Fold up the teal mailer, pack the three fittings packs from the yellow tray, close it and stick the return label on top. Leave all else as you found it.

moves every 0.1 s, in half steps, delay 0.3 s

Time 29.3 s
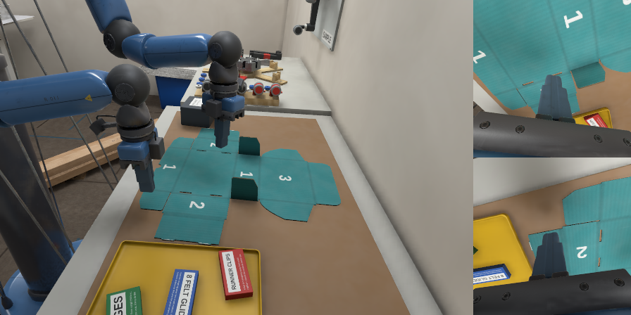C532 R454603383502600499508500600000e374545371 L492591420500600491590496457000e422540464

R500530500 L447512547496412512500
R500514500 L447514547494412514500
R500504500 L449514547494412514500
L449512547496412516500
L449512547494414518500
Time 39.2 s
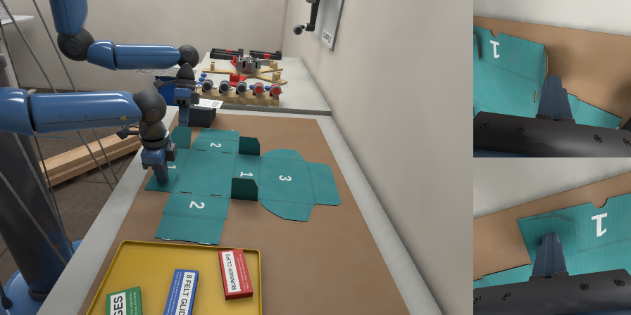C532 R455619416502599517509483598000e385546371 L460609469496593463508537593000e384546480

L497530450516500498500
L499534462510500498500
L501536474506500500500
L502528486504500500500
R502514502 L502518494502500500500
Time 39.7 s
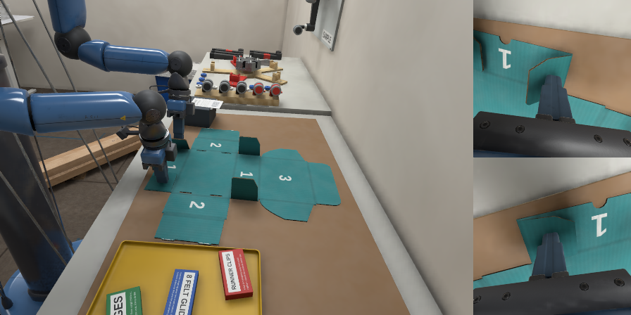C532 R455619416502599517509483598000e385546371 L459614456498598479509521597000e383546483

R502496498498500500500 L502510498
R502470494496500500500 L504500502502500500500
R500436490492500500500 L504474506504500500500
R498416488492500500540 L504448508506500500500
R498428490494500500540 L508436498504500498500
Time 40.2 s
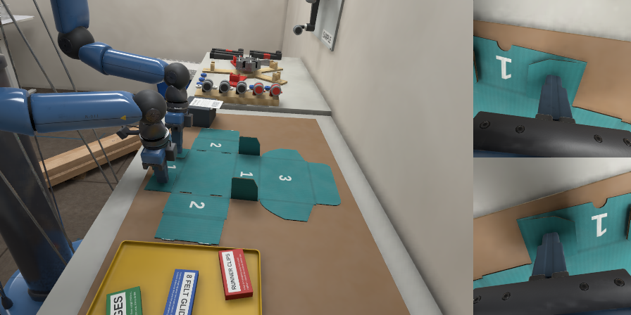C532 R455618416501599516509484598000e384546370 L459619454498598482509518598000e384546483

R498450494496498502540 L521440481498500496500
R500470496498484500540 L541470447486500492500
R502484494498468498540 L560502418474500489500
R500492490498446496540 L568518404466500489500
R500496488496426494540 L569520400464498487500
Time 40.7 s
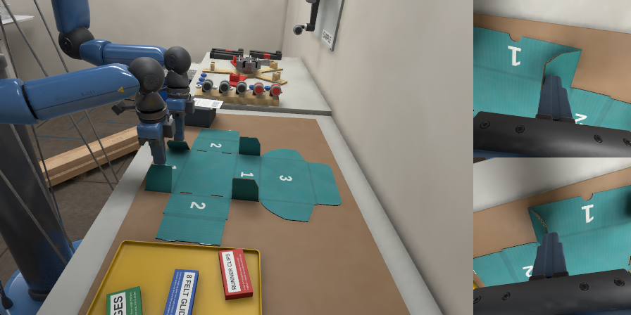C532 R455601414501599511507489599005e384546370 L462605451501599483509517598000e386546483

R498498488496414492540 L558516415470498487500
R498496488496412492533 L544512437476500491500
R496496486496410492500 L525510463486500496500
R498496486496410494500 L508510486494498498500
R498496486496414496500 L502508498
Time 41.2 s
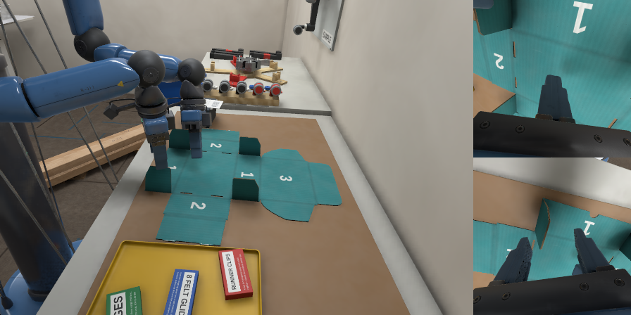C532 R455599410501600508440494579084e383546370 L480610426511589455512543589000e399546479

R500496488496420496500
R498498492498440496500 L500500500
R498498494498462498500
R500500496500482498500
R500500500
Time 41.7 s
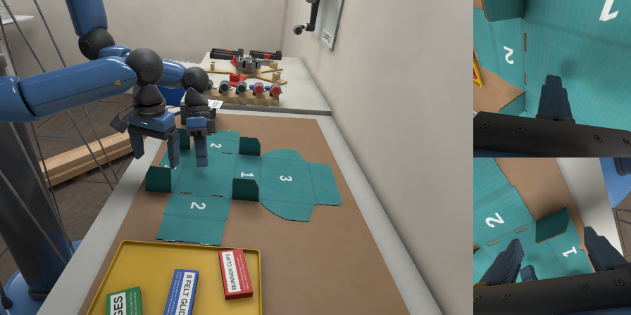C532 R455598407500600506402499521088e383546370 L482611424512588453511546588000e400546478

R498500500500500500500
R500500500
hold
hold
R498500500 L498500500
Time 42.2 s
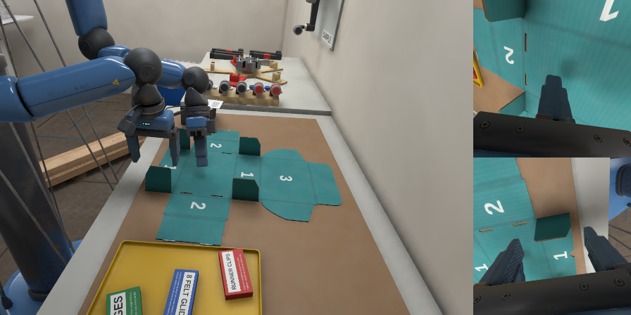C532 R455598407500600506400500509088e382546370 L481611424512588453512546588000e400546478

L496498500
R498500500
hold
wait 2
R500514500 L502512498
R502530498 L502524498
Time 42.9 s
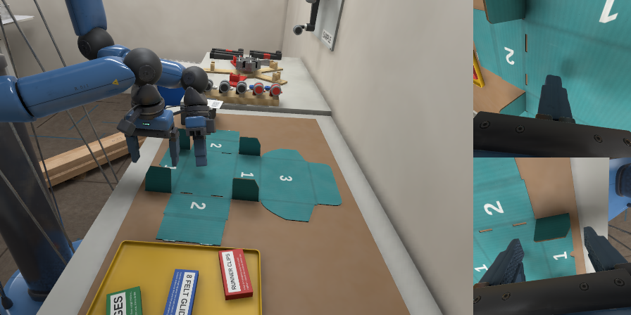C532 R454598407501600506400500509088e382546370 L481611424512588453512546588000e400546478

R502550496 L502530498
R504562496500498500500 L502534498
R502554498 L502534498
R504534498 L500528498
R508516498 L500518500
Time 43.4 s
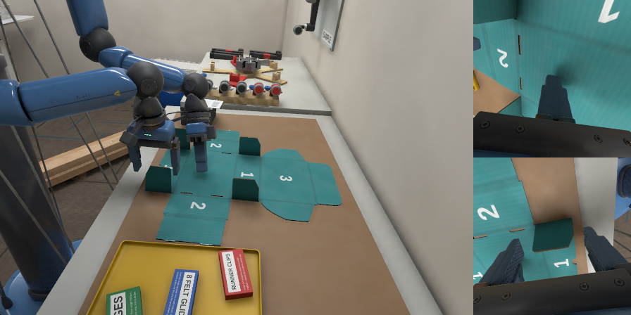C532 R455608406500600506400500508088e382546370 L482618423512588453512546588000e402546478

R514504498 L500516500
R516498498
R514492498
R514484498
R520476499
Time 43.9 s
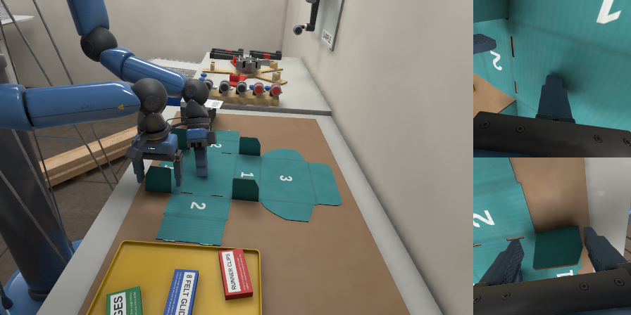C532 R457612406500600506400500508088e384546371 L482620423512587453512546588000e403545477

R532470499
R542468497
R552472495
R558478495
R560486496
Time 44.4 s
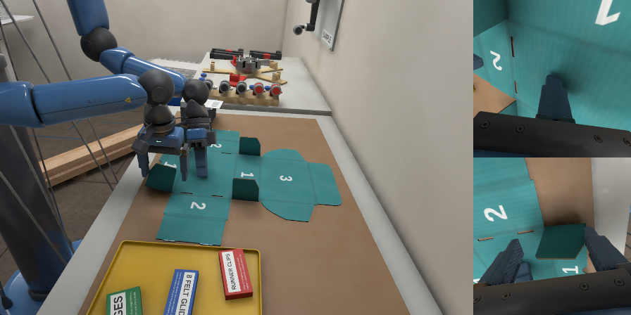C532 R463605405499600506400499508090e388546373 L482619423513587453512546588000e403546477

R560494496
R558502493
R550508495
R536512495
R526506497
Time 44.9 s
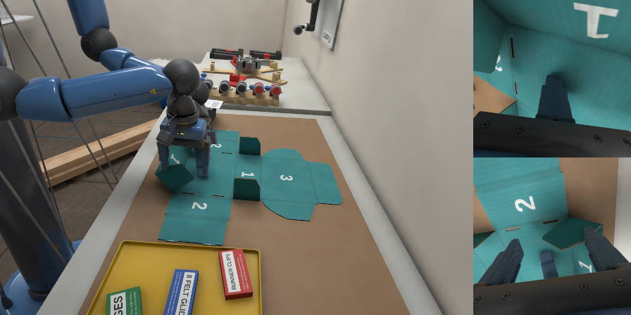C532 R476601404499600506400499508089e401545377 L482620423513587453512546588000e403545477

R518482498
R518456498
R540462497
R568484494
R596498490
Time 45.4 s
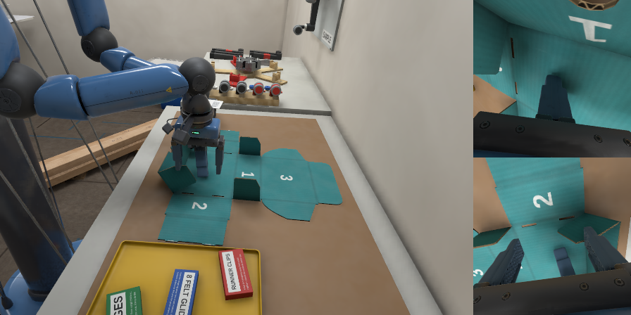C532 R482597404500600506400500508088e406545378 L482620423512587453512546588000e403546477

R610504491
R596514492
R566530494
R534546497
R512552498
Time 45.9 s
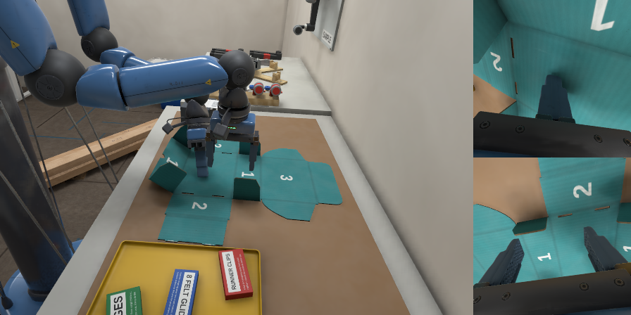C532 R506596402500600506400499508088e428538381 L482620423512587453512546588000e403546477

R502542498
R502528500
R502514500
hold
hold
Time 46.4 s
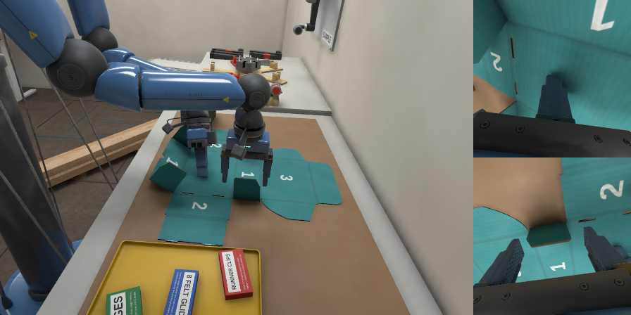C532 R510607401500600506400500508088e433535382 L482620423512587453512546588000e403546477

hold
R502502500
R504504500
hold
hold
hold
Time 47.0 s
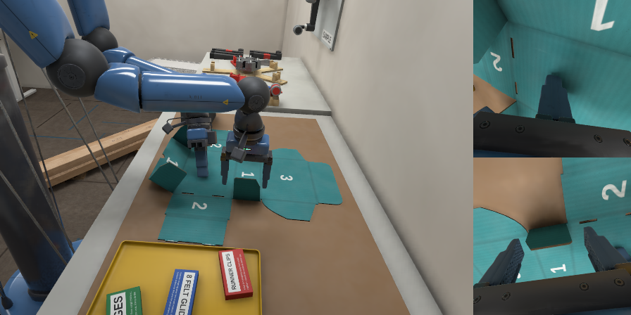C532 R510607401500600506400500508088e433535382 L482620423512587453512546588000e403546477

R504516500
R506528500500498500500
R504526500
R502516502
R494508502
R490502502
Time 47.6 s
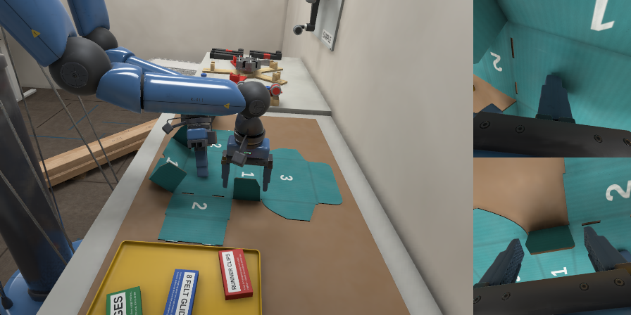C532 R511611401500600506400500507088e435534383 L482620423512587453512546588000e403546477

R490496500
R492490500
R488486500
R484482500
R474476501
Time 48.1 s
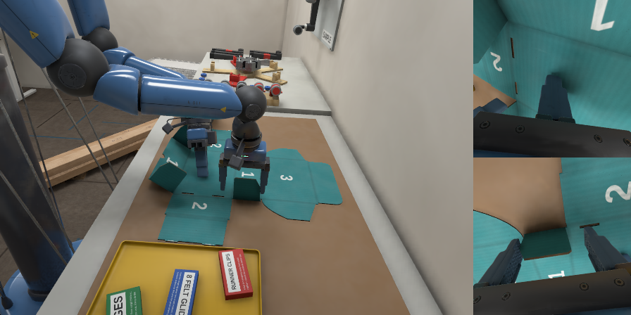C532 R509612402501600506400501507089e432536382 L482620423512587453512546588000e403546477

R466474503
R460478503
R456482501500498502500
R452488499500490504500
R448496497500480504500
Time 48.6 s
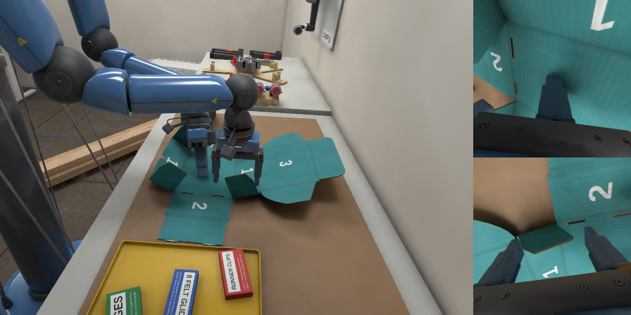C532 R502604402502600506400501507090e423539381 L482620423512587453512546588000e403546477

R448502497500468504500
R448508497500460506500
R456514499500462506500
R466516501500468506500
R474516499500476506500
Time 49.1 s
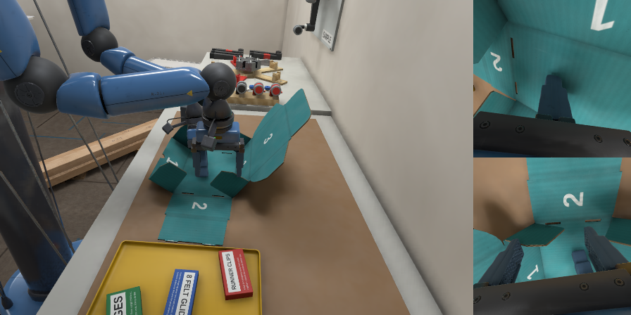C532 R490601402501600506401502485089e412543379 L482620423512587453512546588000e403546477

R480516499500482504500
R486518500
R488522502
R488524502
R490526500498498506500
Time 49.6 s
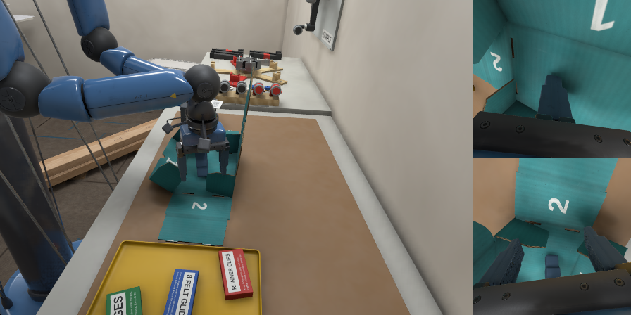C532 R484603402500600506406502467088e406545378 L482620423513587453512546588000e403546477

R492524500
hold
hold
L498502500
L498484500
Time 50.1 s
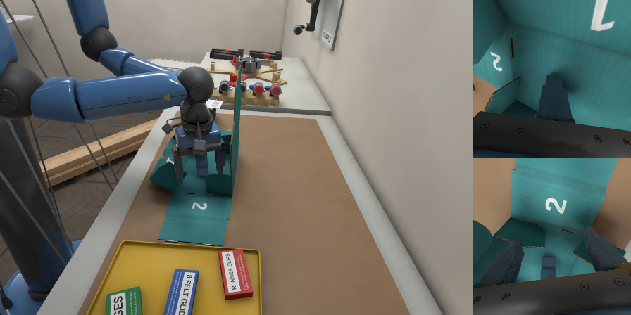C532 R482604402503600505406504467088e404545377 L482620423513587453512546588000e403545477

L498452500
L498426498
L480434495502498498500
L456456491504498496500
L424478484506498494500
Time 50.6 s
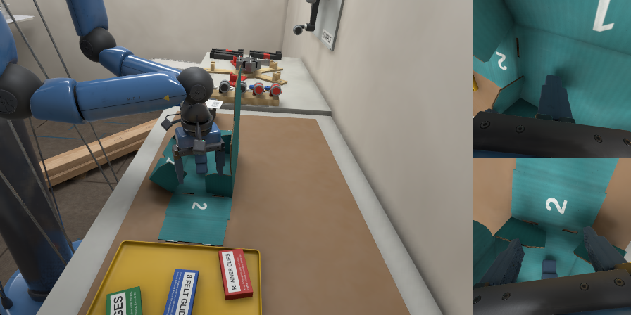C532 R482604402503600505406505467088e404545377 L481610423513587453512546588000e400546478

L401494477510496492500
L391502477510496490500
L395506477510496490500
L416518482508496492500
L444530489504498496500
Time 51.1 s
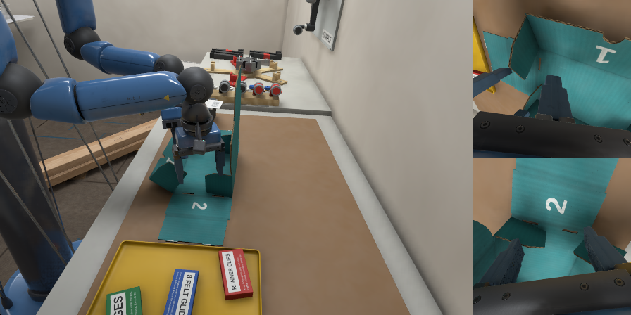C532 R482604402503600505406505467088e404545377 L459604418520590461512538592000e383545488

L472540495
L494544498500500500500
L510530498
L520510499
L528496499
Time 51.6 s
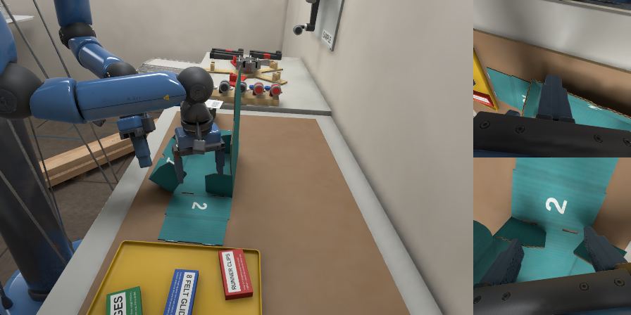C532 R482604402503600505406504467088e404545377 L445612416525590465511533594000e380544496

L532488499
L534484497
L534480497
L532484497
L530488497
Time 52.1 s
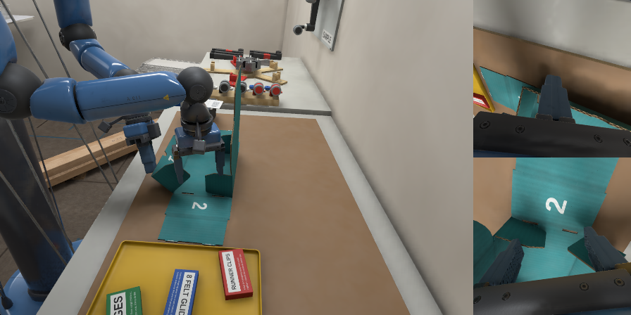C532 R482604402503600505406505467088e404545377 L451611415525590465511533594000e381545492

L526494499500500494500
L524498499500498486500
L520502499500496482500
L520502499498496482500
L514500498498498488500
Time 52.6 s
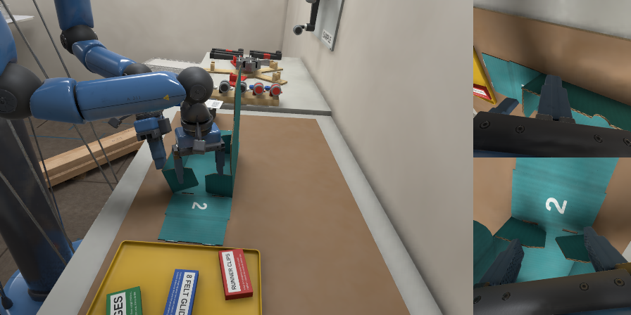C532 R482604402503600505406505467088e404545377 L457608415528589465512533594000e383545490

hold
hold
R490520500498498516500
R490514500495500522500
R490512502495506526500
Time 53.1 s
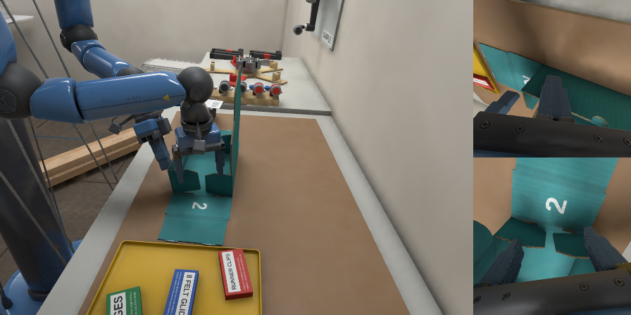C532 R482604402503600505406505467088e404545377 L459608415538586465514532594000e382545491

R490512506495514528500
R490512508495524526500
R490514510495528524500
R490516510497532520500
R488518510500532514500
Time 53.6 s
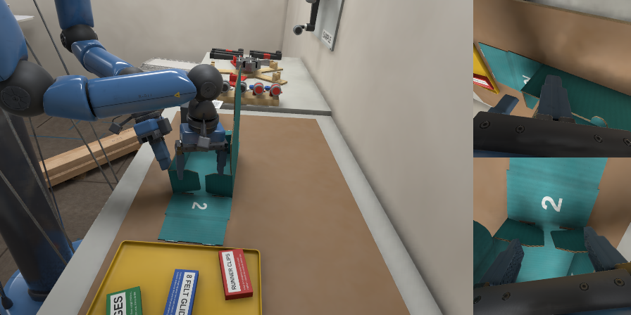C532 R482603403491600503404493474088e411543379 L460608415538586465514532594000e382545491

R488522504500522508500 L504502498
R488526498500508502500
R488530496500504492500
R486532496498502486500
R488530496498502492500 L502500498
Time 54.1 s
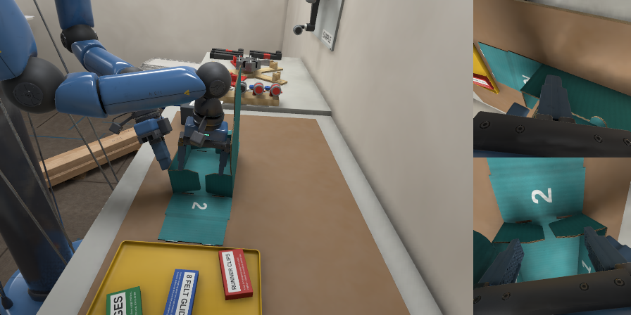C532 R482602406489599505401489497088e412543380 L460608415538586465514532594000e382545491

R488532496500502498500 L498498502
R488534498 L482490506
R488532502500502500500 L468480513502500502500
R490530504500504500500 L471476531504500506500
R492530506500506500500 L481478554508500512500
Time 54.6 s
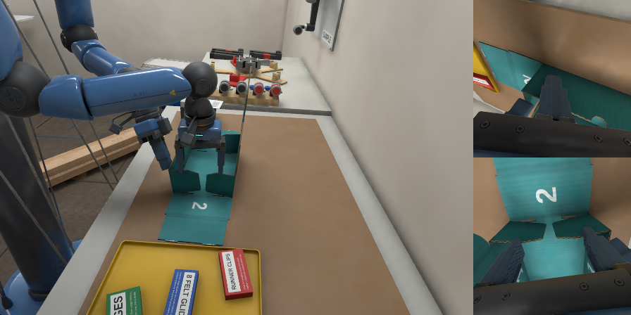C532 R482603406500600506400500499086e407544379 L459608415538586465514532594000e381545492

R494528506 L484476574510500516500
R494528504 L484472586510502518500
L484472590512502518500
L486474592512500518500
L498482588512500518500
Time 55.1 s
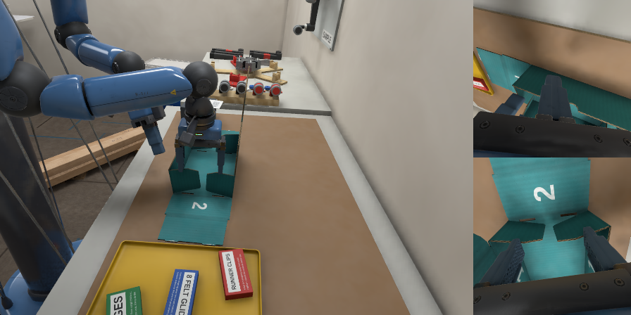C532 R482603407500600506400499502087e407544379 L451600431528592471511527596000e372543497

L516494584512500514500
L538506581512500510500
L554516579512500508500
L560520578510500508500
L562520578510500508500
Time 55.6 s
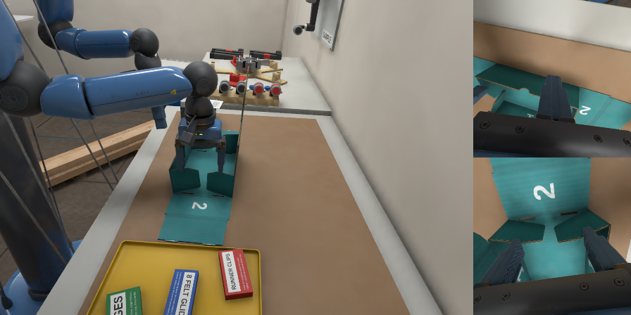C532 R482603408500600506400499502087e407544379 L451596453515597479508520598000e367543488

L564520578510500506500
L564520578510500506500
L562520576512500506500
L562520576512500506500
L562520578510500506500
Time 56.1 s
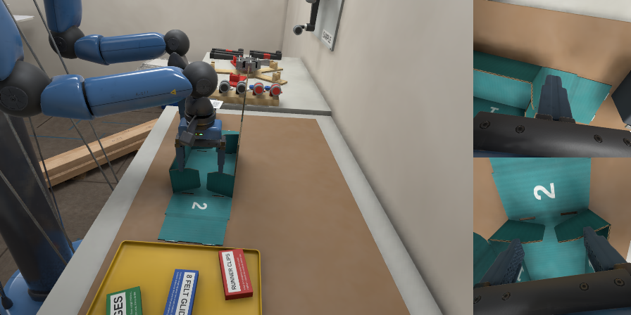C532 R482603408500600506400499502087e407544379 L468601476508599488508512599000e384546481

L562520576510500506500
L560518574510500506500
L554516567508500504500
L539512551506500504500
L525508531506500502500
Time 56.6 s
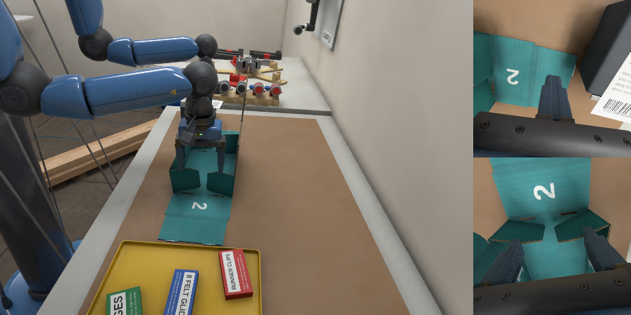C532 R482603408500600506400499502087e407544379 L483606495502600495507504600000e405545484

L514504514
hold
hold
R492526498498500500500 L516502498
L524502495
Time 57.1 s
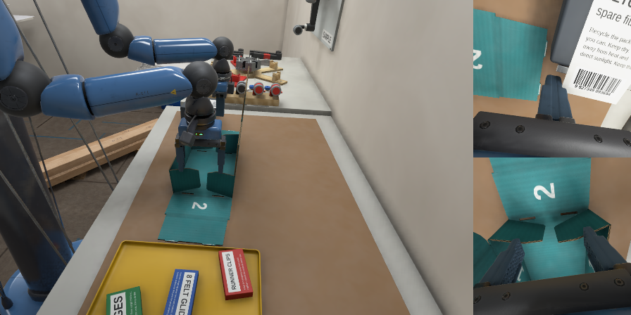C532 R482603408500600506400500502087e407544379 L490608504500600500507500600000e413544486

L522504495500500500500
L512508496
L504520496
L502534498
L502548500
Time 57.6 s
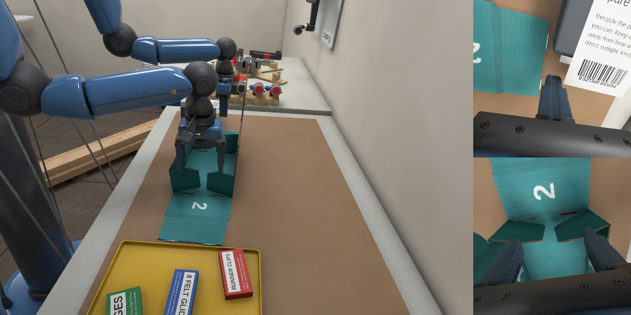C532 R482603408500600505400499502087e407544379 L493609504500600500507500600000e416543486

L502550500
L502538498
L502522496
L500510488
L498502482
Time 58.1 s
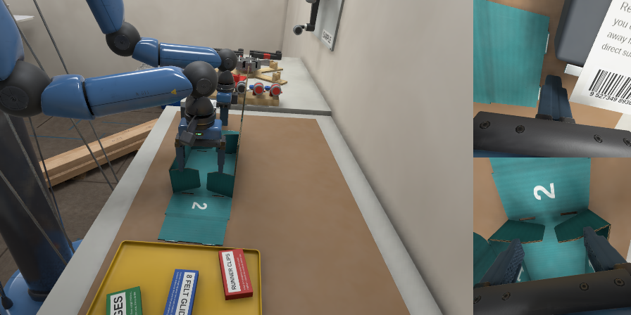C532 R482603408499600505400499502087e407544379 L493619503500600500507500600000e418542487

L498496482492500502500
L500490488484500502500
L500484488476500501500
L500478486470500503500
L500476482468500503500
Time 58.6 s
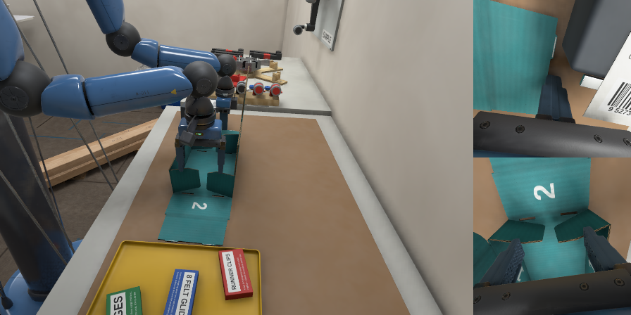C532 R482603408499600505400499502087e407544379 L493620501500600496507504600000e418542487

L501478478470500503540
L499480476478502501540
L497484472486502502540
R496526496 L495486470494500496540
L495488470504498488535
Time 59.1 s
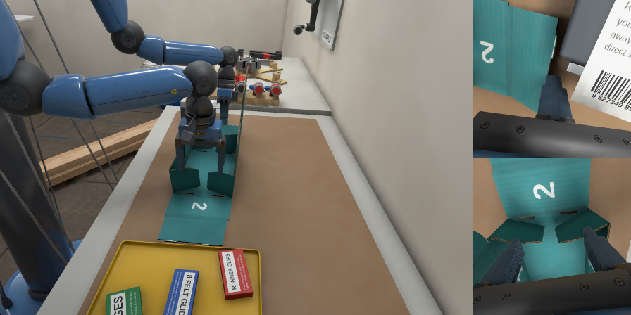C532 R482603408499600505400499502087e407544379 L493613499498596471507529596004e420541490

R500522498 L497490472513496478500
R500522498 L503486478517496470500
L502486482519494466500
L504486482521494465500
L504484484519496464500
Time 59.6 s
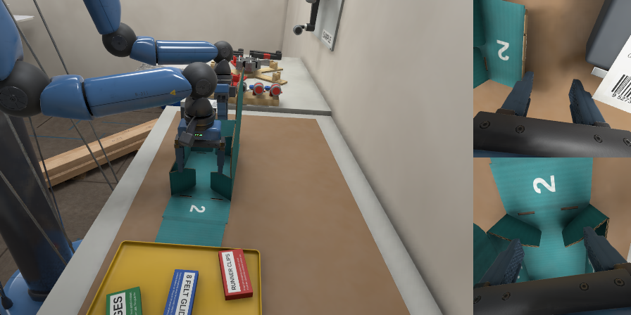C532 R482603407500600505400500502087e407544379 L493609493511596475508524597053e408545485

L502482484515496466500
L501478478513496472500
L501472470509498476500
R498522498 L501468458504500484500
L499468446502500492500
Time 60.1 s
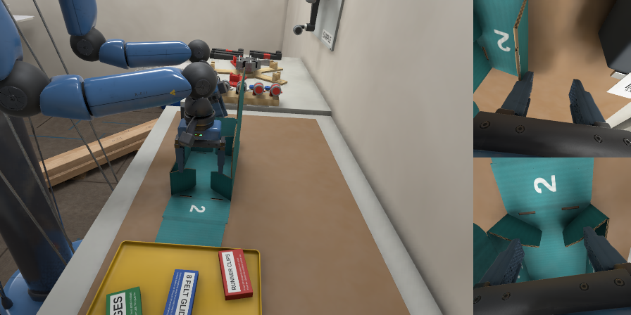C532 R482603407500600505400500502087e407544379 L493604489542591492508505600053e388546480

L500474438
L500482436
L500490436
L502498438
L501506444
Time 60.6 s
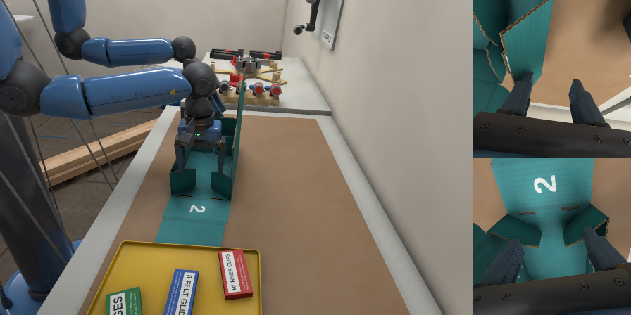C532 R482603408500600505400500502087e407544379 L492596476551586496507500600053e382546482

L501514450
L501522460
L503528466
L503534474500500500500
L502538482
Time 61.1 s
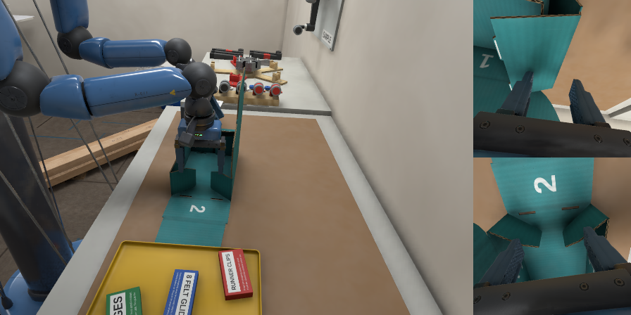C532 R482603408500600505400500502087e407544379 L491596460551586496507500600054e384546483

L502540490
L502534494
L502522498
hold
hold
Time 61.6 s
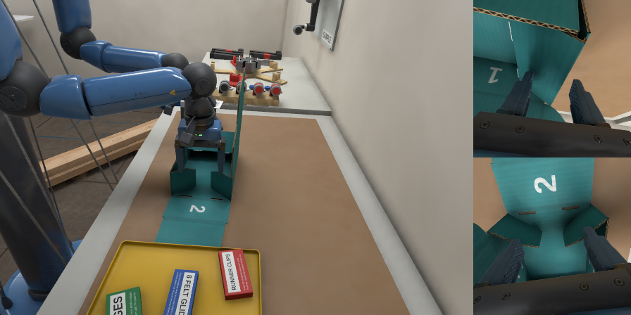C532 R482603408501600505400501502087e407544379 L490605455551586496507501600054e386546483

hold
R498522494 L504512502502502500483
R496522492500502502500 L506522504502502500474
R494522486 L508526504
R492522484500502502500 L510524502500500502465
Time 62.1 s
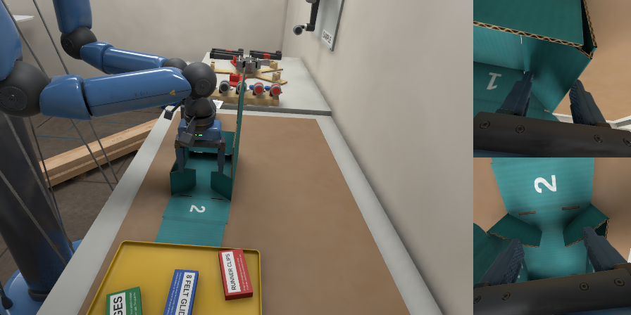C532 R482603408501600506400501502087e407544379 L491608455552585495508501600054e386546483

R492524484 L510524502
R492524486 L510520504502502500465
L510516508
L512514506
hold
